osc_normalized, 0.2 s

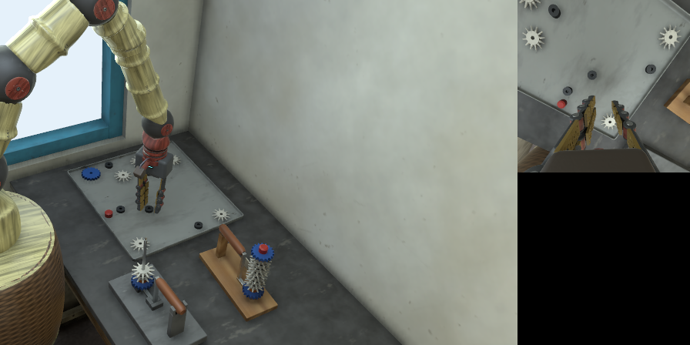R 489 58 92, -1 -1 -100, 59 -81 0, 34. Base. Camera -174 -1085 1295, 53 58 -62, 81 -56 17

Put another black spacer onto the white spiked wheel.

[0.117, 0.225, -0.075, -0.010, -0.009, -0.042, 0.49, 0.000, 0.000, 0.000]
